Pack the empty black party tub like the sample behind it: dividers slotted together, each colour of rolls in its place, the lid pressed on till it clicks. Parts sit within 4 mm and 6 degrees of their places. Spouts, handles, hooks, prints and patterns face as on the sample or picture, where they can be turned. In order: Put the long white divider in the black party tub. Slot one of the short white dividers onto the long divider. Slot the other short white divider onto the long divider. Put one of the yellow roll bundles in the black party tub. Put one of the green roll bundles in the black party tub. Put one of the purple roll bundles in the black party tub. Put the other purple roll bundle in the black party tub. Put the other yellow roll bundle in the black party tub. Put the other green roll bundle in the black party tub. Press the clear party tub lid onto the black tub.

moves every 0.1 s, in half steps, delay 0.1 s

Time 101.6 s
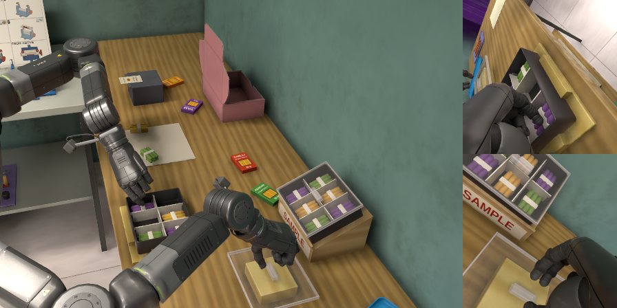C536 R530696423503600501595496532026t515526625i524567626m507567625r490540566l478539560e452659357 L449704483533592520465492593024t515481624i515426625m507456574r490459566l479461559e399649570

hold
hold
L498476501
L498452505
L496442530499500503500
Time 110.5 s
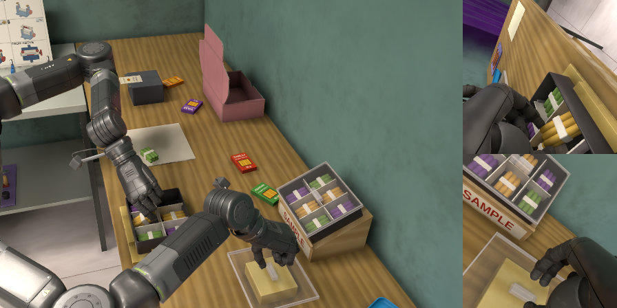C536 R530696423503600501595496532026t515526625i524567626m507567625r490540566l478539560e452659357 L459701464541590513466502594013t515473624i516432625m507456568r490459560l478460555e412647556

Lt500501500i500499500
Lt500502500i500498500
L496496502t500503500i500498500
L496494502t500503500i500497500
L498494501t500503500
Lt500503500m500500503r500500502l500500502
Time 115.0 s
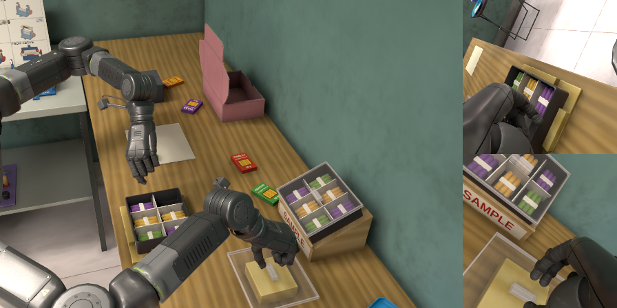C536 R530696423503600501595496532026t515526625i524567626m507567625r490540566l478539560e452659357 L453695498521598504519492598024t515480625i515426625m506456574r490460566l479461560e395650573

L497506567501536513500e502512499
L498506569501536513500e507512497
L500506568501538513500e512508492
L499508566501538513500e517508488
L499506566501536513500e518504487
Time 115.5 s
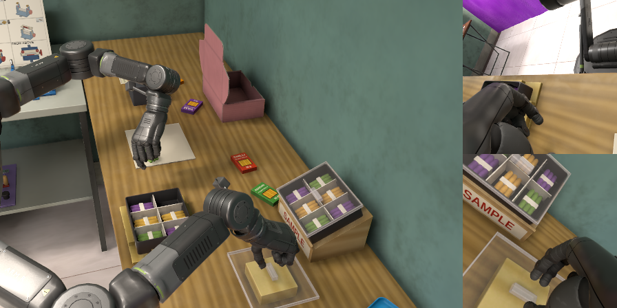C536 R530696423503600501595496532026t515526625i524567626m507567625r490540566l478539560e452659357 L452697516510600499551496586024t515480625i515426625m506456574r490460566l479461560e396653572

L498506564501536513500
L499506566501536513500
L499506562501532513500
L497518547501522508500
L498526534502514504500
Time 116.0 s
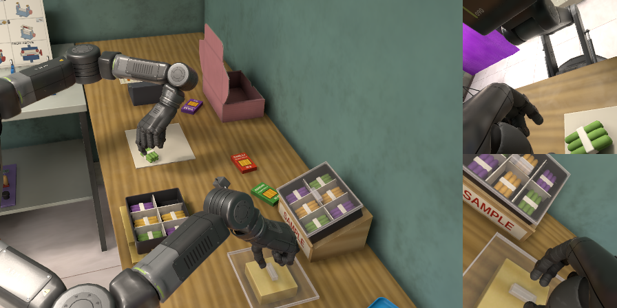C536 R530696423503600501595496532026t515526625i524567626m507567625r490540566l478539560e452659357 L452700532499600497574503568024t515480625i515426625m506456574r490460566l479461560e401655569

L499518518
hold
hold
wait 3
L497496499
hold
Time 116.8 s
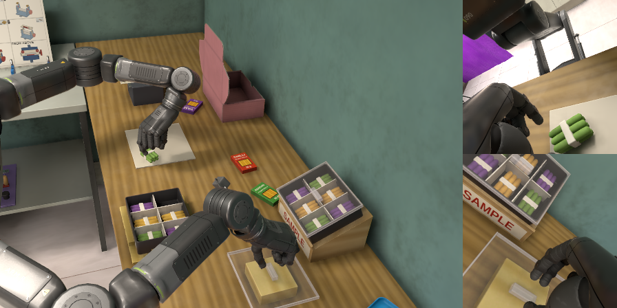C536 R530696423503600501595496532026t515526625i524567626m507567625r490540566l478539560e452659357 L452703534498600498575503566024t515480625i515426625m506456574r490460566l479461560e401656568

L497498499
hold
hold
L497510499
L497524499
L498528501e503508497
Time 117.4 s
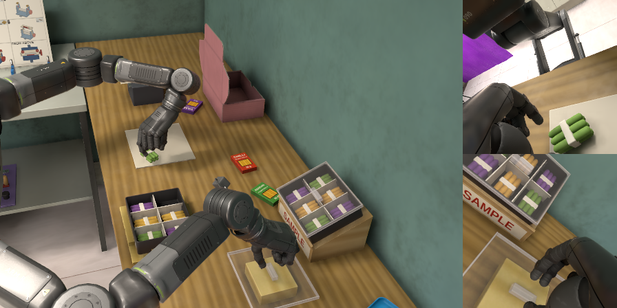C536 R530696423503600501595496532026t515526625i524567626m507567625r490540566l478539560e452659357 L452705534498600498575503566024t515480625i515426625m506456574r490460566l479461560e401657569

L498524501500500500500t500497500i500501501e503504497
L497514499t500495500i500503501
L497508499t500495500i500504500
L498500501t500495500i500506500
Lt500495500i500506500
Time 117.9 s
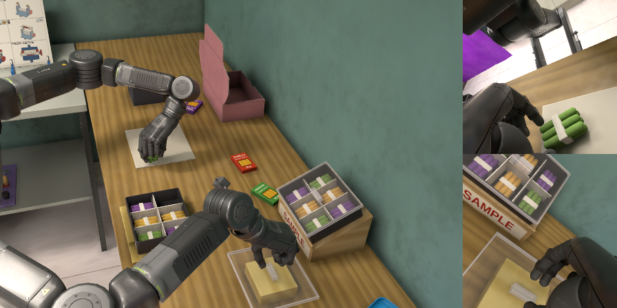C536 R530696423503600501595496532026t515526625i524567626m507567625r490540566l478539560e452659357 L452709534498600498575503566017t515475625i515429626m506456574r490460566l479461560e401658568

Lt500498500i500501500
Lt500496499i500505499r500500499l500500499
L498494501m500500497r500500497l500500498
L498476501t500495499i500507499l501500497
L499454498m500500497r500500497
L500432491499494498500t501494499m500500497r500499498l500499498
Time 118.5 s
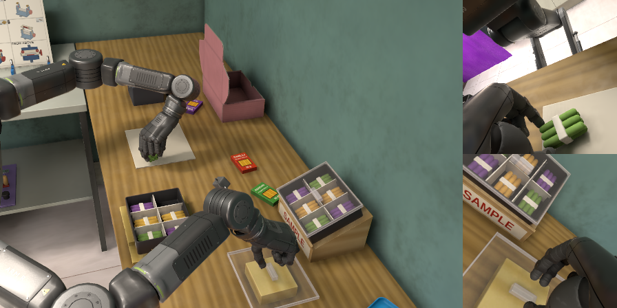C536 R530696423503600501595496532026t515526625i524567626m507567625r490540566l478539560e452659357 L452706534498600498575503566015t515474625i515432626m506456571r490460564l479461557e401656568

L503422481499488494500t501495499i501504499r500499498
L508442468497480488500e490474507
L512470458495472485500e487484510
L514488452495468485500
L516490451495468483500
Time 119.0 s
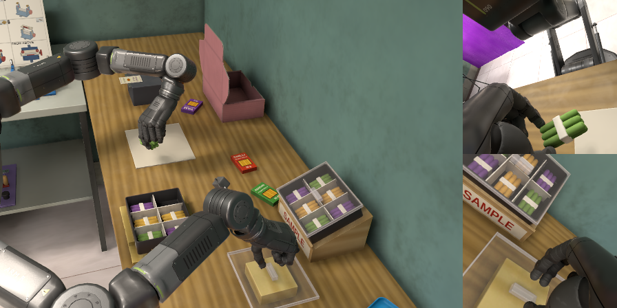C536 R529696423503600501595496532026t515526625i524567626m507567625r490540566l478539560e452659357 L455693527507600496563498578014t515473624i516432626m506456569r490459561l478460556e398651571

L515492450495468483500
L513492450496466482500
L513490450496466482500
L515490450494468481500e486494508
L515492450495468483500
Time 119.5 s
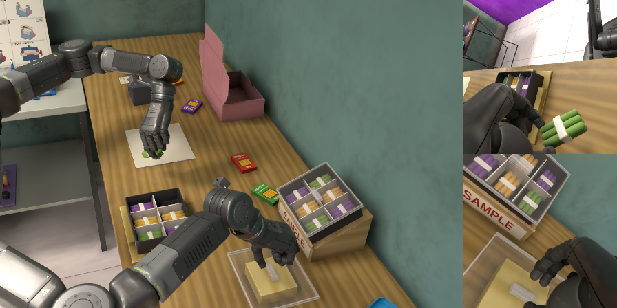C536 R530696423503600501595496532026t515526625i524567626m507567625r490540566l478539560e452659357 L460691513524597498536493593013t515473624i516433625m506456569r490459561l478460556e394651573

L515490450495468483500
L515490450495468483500
L515490450496468480500
L515492450496468480500e503482497
L513492450495468483500
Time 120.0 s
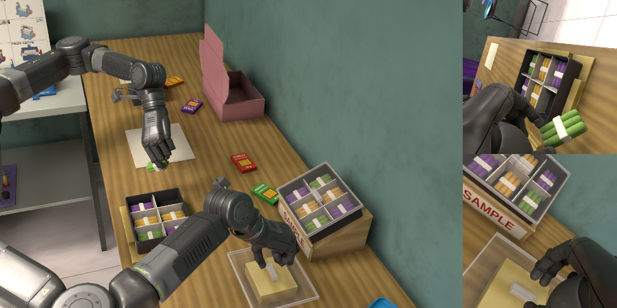C536 R530696423503600501595496532026t515526625i524567626m507567625r490540566l478539560e452659357 L465689500540592503506494600013t515473624i516433625m506456568r490459561l478460556e393648573

L514490448495468483500
L514490448496468482500
L513492450496468482500
L512494453495470485500
L510504463495480489500e527492477
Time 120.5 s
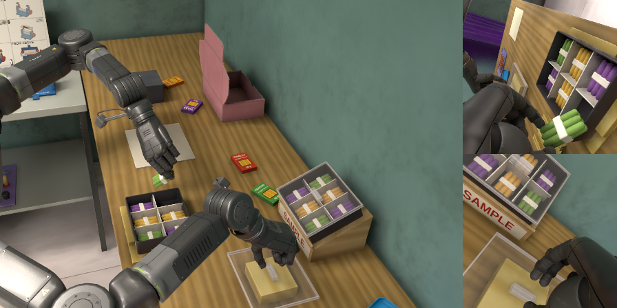C536 R530696423503600501595496532026t515526625i524567626m507567625r490540566l478539560e452659357 L469687486551585513477499597013t515473624i516433625m506456568r490459561l478460556e399642568

L506514475497488493500
L504512489
L499504498499498498500
hold
hold
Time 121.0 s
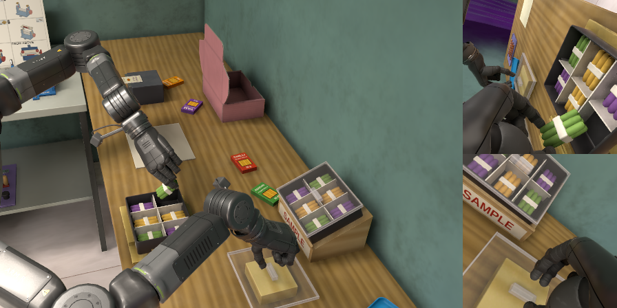C536 R530696423503600501595496532026t515526625i524567626m507567625r490540566l478539560e452659357 L471689482554583516469502595013t515473624i516433625m506456568r490459561l478460556e402643566

hold
hold
L499500503
L497500503
hold
hold
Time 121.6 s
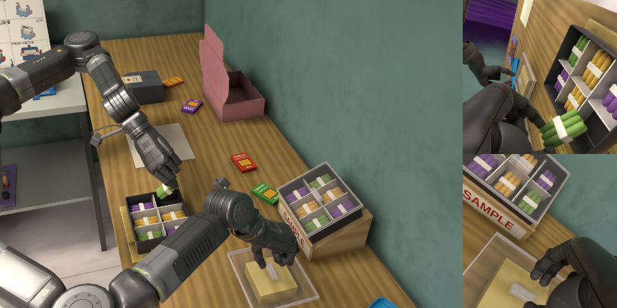C536 R530696423503600501595496532026t515526625i524567626m507567625r490540566l478539560e452659357 L471689482554583516469502595013t515473624i516433625m506456568r490459561l478460556e402643566

hold
L499512503499498503500
L501528502500498504500
L500536500500498504500
L497532499499498503500
L494528501
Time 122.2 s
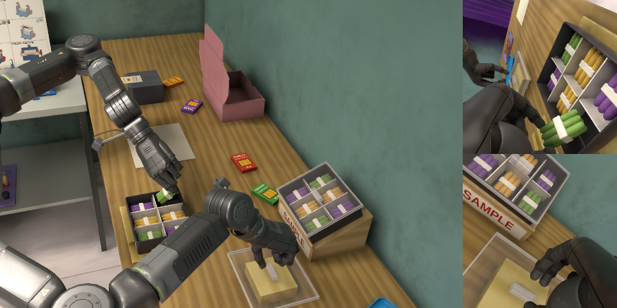C536 R530696423503600501595496532026t515526625i524567626m507567625r490540566l478539560e452659357 L471696482551584516467502595013t515473624i516433625m506456568r490459561l478460556e403647566

L493522499t500497499i500503499
L494514501t500499500i500501500
Lt500501500i500499500
Lt500501500i500499500
L498496501t500502500i500498500
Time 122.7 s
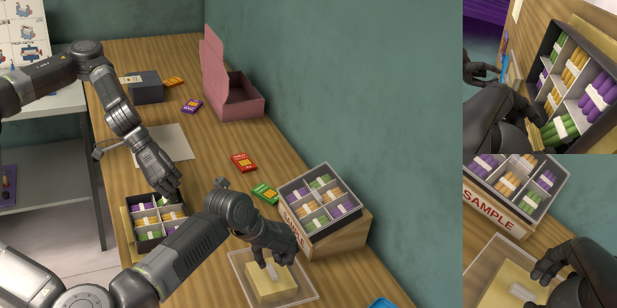C536 R530696423503600501595496532026t515526625i524567626m507567625r490540566l478539560e452659357 L471700482551585516467502594015t515474624i516432626m506456568r490459561l478460556e403649566

Lt500503500i500497500
L498494501t500504500i500496500
Lm500500501r500500501l500500501
Li500499500m500500503r500500502l500500502
Lt500501500m500500504
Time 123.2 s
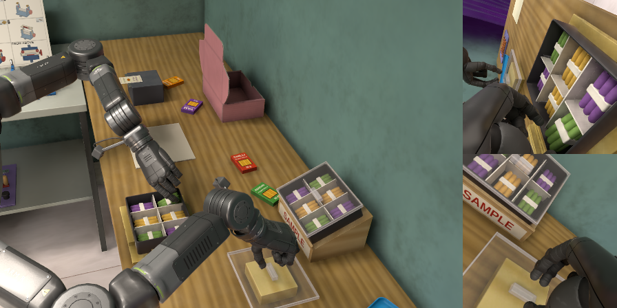C536 R530696423503600501595496532026t515526625i524567626m507567625r490540566l478539560e452659357 L471699482551585516467502594021t515478624i516427626m506456569r490459562l478460556e403649566

Lt500501500m500500504r500500502l500500502
Li499500500r500500502
L496498502499500503500t500502500i499499500r500500502
L492496508501498506500m500500501
L489496514503498512500t500502500i500499500l501501501
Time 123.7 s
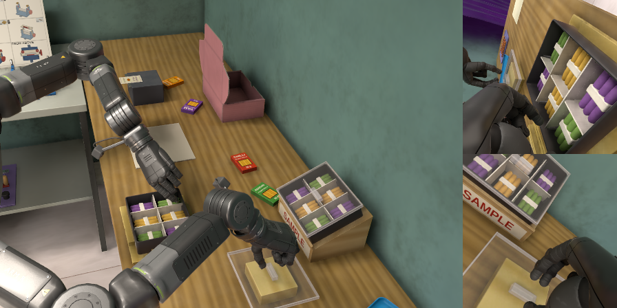C536 R530696423503600501595496532026t515526625i524567626m507567625r490540566l478539560e452659357 L470699482550585516467502594023t515479624i515426626m506457573r490459565l478460558e403648566

L482496519504496520500
L479498522504496524500
L479504518503496521500
L486514513501498513500e498494501
L492520508501500506500
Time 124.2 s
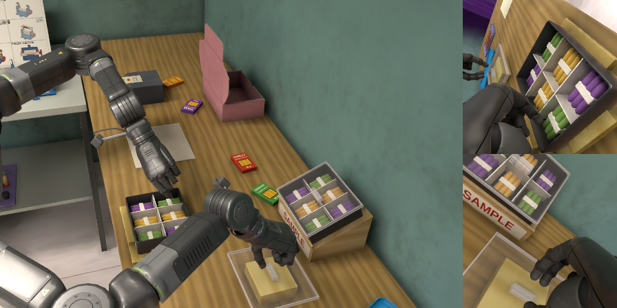C536 R530696423503600501595496532026t515526625i524567626m507567625r490540566l478539560e452659357 L466700487534592520464493593025t515481624i515426626m506457574r490459566l479461559e402645566

L497518503
L495512502
L492504506
L492502506
hold
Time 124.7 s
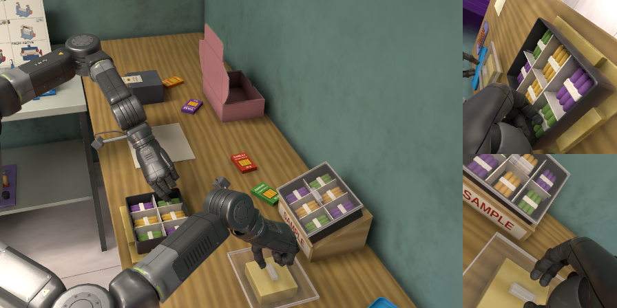C536 R530696423503600501595496532026t515526625i524567626m507567625r490540566l478539560e452659357 L465704488533592520465492593025t515481624i515425626m506457574r490459566l479461559e402646567

hold
R502512504 L496486502
R502526505 L496470502
R500530504 L498456501
R498526501t500504500i500496500m500498501 L498450501
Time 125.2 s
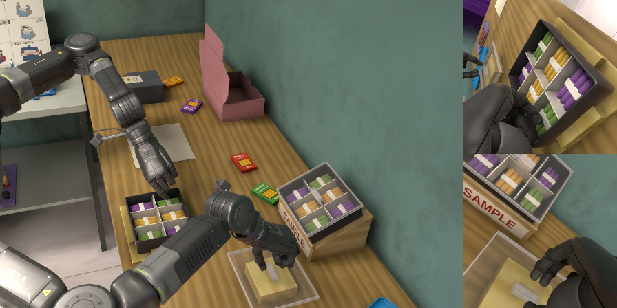C536 R530699424503600501595496532026t515526625i524567626m507567625r490540566l478539560e452661357 L464700488532592520465492593025t515481624i515425626m506457574r490459566l479461559e401644567

R498516501t500506500i500494500m500496501 L498456501
R498506501t500506500i500494500m500495500 L498466501
Rt500506500i500494500m500494500 L498482501
Rt500505500i500494500m500494500
Rt500505500i500494500m500494500
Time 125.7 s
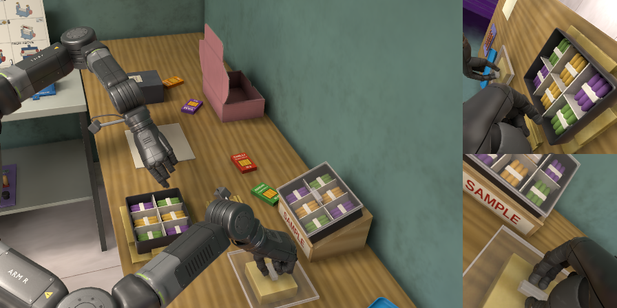C536 R530703424503600501595496532012t515533625i524560626m507560626r490540566l478539560e452662357 L464692488532592520465492593025t515481624i515425626m506457574r490459566l479461559e400641567

Rt500502499i500497499m500498499
R496496500t500509497i499495498m499497498r500500499l501500499 L496498502
R496478500t501516495i498493497m499494497r500500497l501500497 L490494517497496503500
R495454502t502520493i498491497m499492496 L482490539492492508500
R477438517r500500497l501500497 L474486564487488515500e447506539
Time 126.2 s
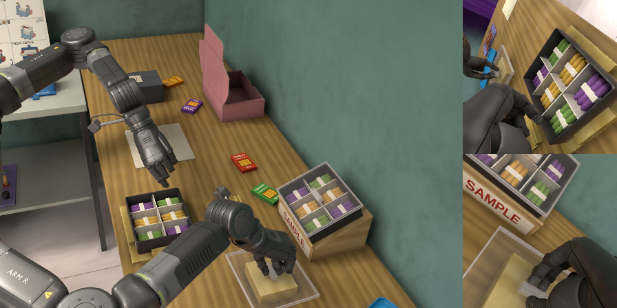C536 R530700423503600501595496532009t515534625i524557626m506558626r490540564l479539558e452660357 L463692490530593520463492593025t515481624i515425626m506457574r490459566l479461559e397641570

R453438532498500501500i498490496m500491496r500500497 L467484583485484520500e433508545
R429460547l501500498 L464482592483482521500e427512543
R413482556498500501500r500500497l500500498 L463482593481482522500
R408496558 L463482589481484522500
R409496560499500503500r500501497l500500498 L466484581485486520500
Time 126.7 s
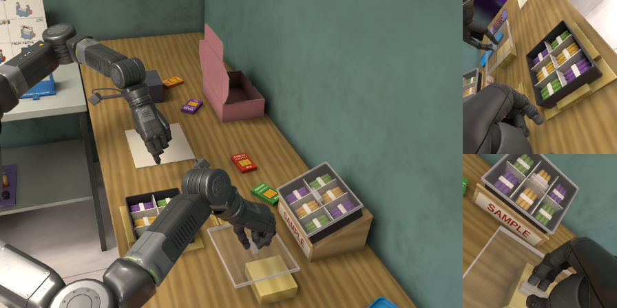C536 R514690434503600500595497532008t515535624i523557626m507558625r490540560l479539555e452657358 L454688512511599508451499587025t515481624i515425626m506457574r490459566l479461559e378645581

R408498558 L475488562489488516500
R408498558496500502500l500501498 L482490543492492512500
R410496558 L489494520496496506500
R408496558499498503500r499501499 L496496506
R408496558499498503500
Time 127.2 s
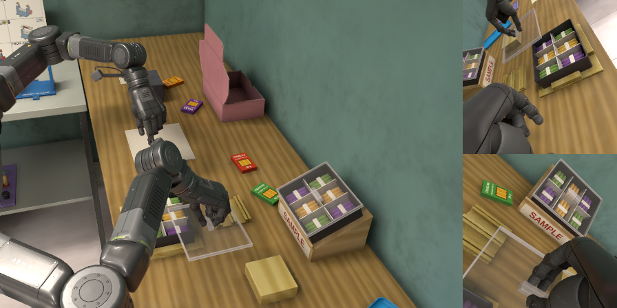C536 R490690451502600498595498532008t515535624i523557626m507558625r490541557l479540552e457656366 L449686525500600500444500583025t515481624i515425626m506457574r490459566l479461559e371647584

R408496558r500501499l500501499e521486563 L499498498
R410496558498500501500e520482570
R416498553
R438508538499500503500t503518493r499502499
R463518521
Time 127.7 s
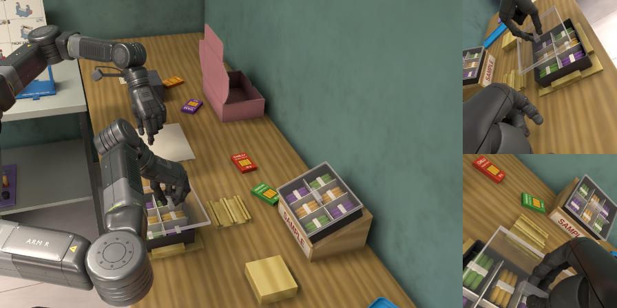C536 R468690466502600497595499533008t515535624i523557626m507558625r490542556l478541551e462653383 L449686525500600500444500583025t515481624i515425626m506457574r490459566l479461559e371647584

R484516507
R494504501
hold
hold
hold
hold
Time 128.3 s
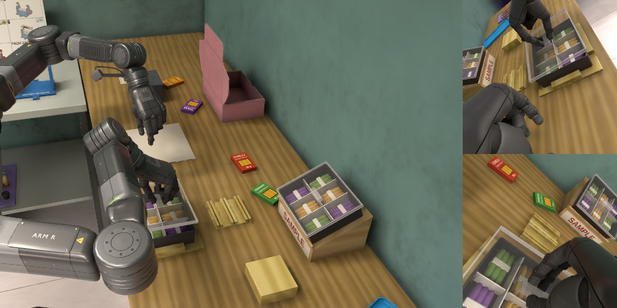C536 R464692468501600497595500532008t515535624i523557626m507558625r489543556l478541551e462654385 L449686525500600500444500583025t515481624i515425626m506457574r490459566l479461559e371647584

R502498495 L500498496
hold
R500498496 L500496496
hold
hold
hold
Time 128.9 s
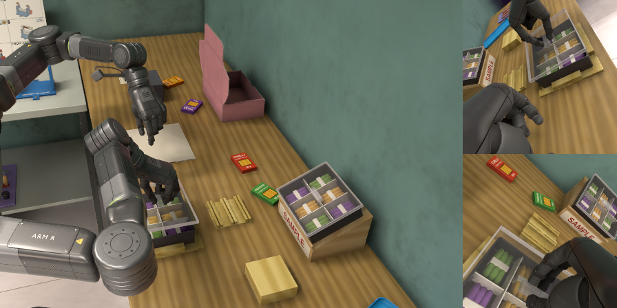C536 R465692467501600497595500532008t515535624i523557626m507558625r489543556l478541551e462654384 L449686524500600500444500583025t515481624i515425626m506457574r490459566l479461559e371647583

R499510498501502497500
R499520498503504497500
R498522496501504497500
R498514495
R494508492
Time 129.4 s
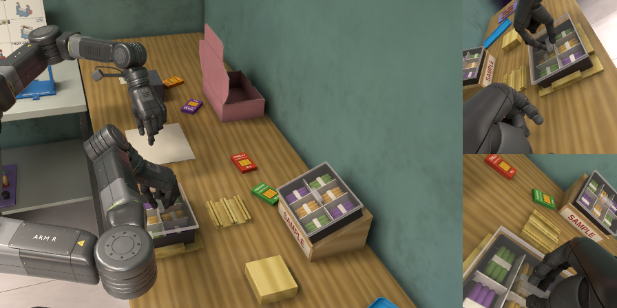C536 R465697467502600498595499530008t515535624i523557626m507558625r489543556l478541551e462656385 L449686524500600500444500583025t515481624i515425626m506457574r490459566l479461559e371647583

R494502487502500499500
R495500489504500498500
R498500495504500498500
R497502499504500498500
R497504499504500498500
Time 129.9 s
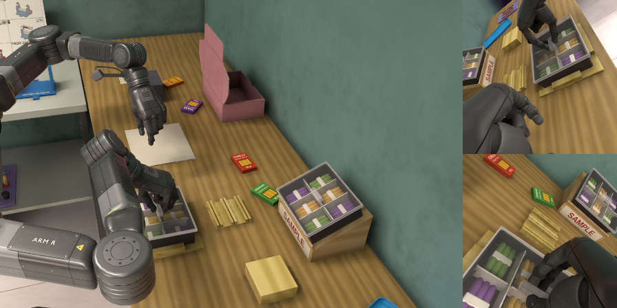C536 R464698466504600500595497530008t515535624i523557626m507558625r489543556l478541551e462657382 L449686524500600500444500583025t515481624i515425626m506457574r490459566l479461559e371647583

R499506498504500498500
R498510496
R498514496502500499500
R499518498
R499520498
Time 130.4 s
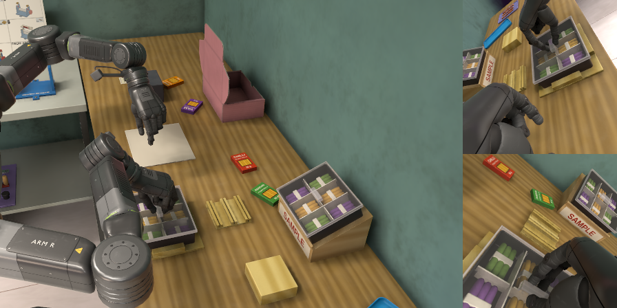C536 R464699466505600503595494530008t515535624i523558626m507558625r489543556l478541551e461659381 L449686524500600500444500583025t515481624i515425626m506457574r490459566l479461559e371647583

hold
hold
R499510498
R498502496t501514496i499492497m499494497
R499500498t500505499i500497499m500498499
Rt500499500i500501500m500501500
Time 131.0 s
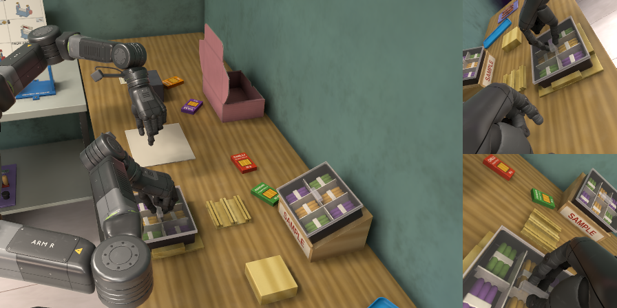C536 R464699466504600502595495530008t515534624i524557625m506558625r489543556l478541551e461658381 L449686524500600500444500583025t515481624i515425626m506457574r490459566l479461559e371647583

R497498497i500502500
R497496497t500499500i499502500m500502500
R499480498t500498500i499502500m500502500
R500460496t500494500i500507500m500506500r500499501l500499501
R502440479t500493500i500507500m500507500l501498503
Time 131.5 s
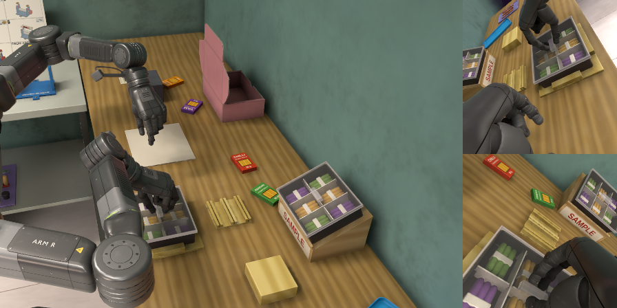C536 R464696466504600502595495530014t515532624i523561626m507561625r489543556l478541551e461656381 L449686524500600500444500583025t515481624i515425626m506457574r490459566l479461559e371647583

R506432460t500496500r500498506l501498505
R511446436i500502500r500499504l501499503
R515464415r500499506l500500502
R519474404r500499505l500500502
R519476404
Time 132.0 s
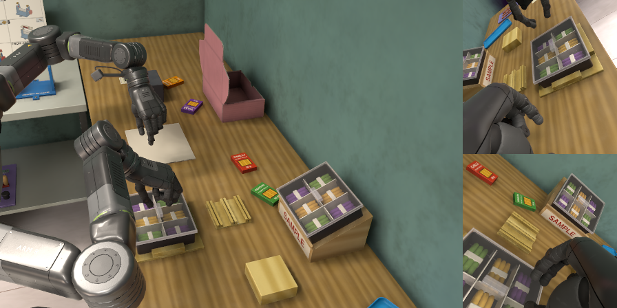C536 R467683451505600502595495530026t515527624i523567626m507568625r490541563l478539556e455651363 L449686524500600500444500583025t515481624i515425626m506457574r490459566l479461559e371647583

R517478409l501500502
R514482419r500500501l501500502
R512486438
R507490457
R504492479l500500501
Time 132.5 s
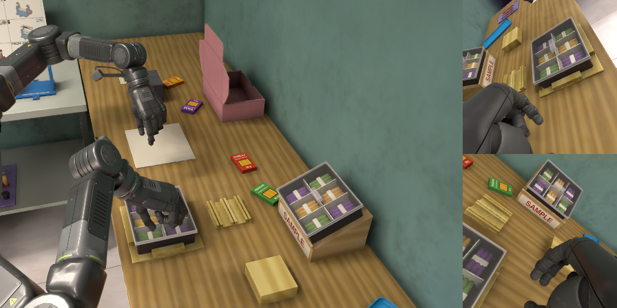C536 R471679430505600503595495530026t515527624i523567626m507568625r490540566l479539559e443652344 L449686524500600500444500583025t515481624i515425626m506457574r490459566l479461559e371647583

hold
R499498498
hold
L497498499
hold
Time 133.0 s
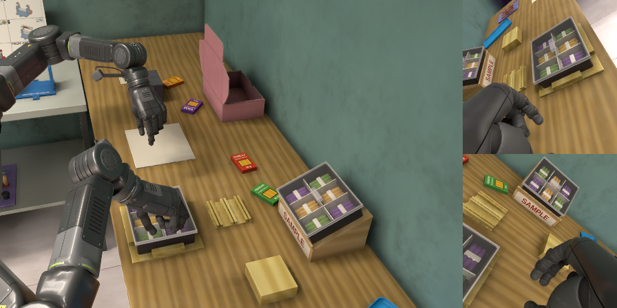C536 R471678429504600502595495530026t515527624i523567626m507568625r490540566l478539559e442652343 L449686524500600500444500583025t515481624i515425626m506457574r490459566l479461559e371647583

hold
R498498501
hold
hold
hold
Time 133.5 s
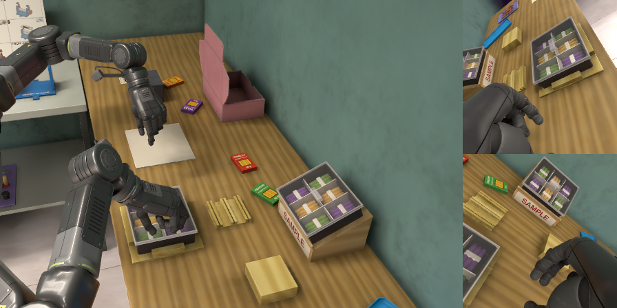C536 R471678429504600502595495530026t515527624i523567626m507568625r490540566l478539559e442652343 L449686524500600500444500583025t515481624i515425626m506457574r490459566l479461559e371647583

done
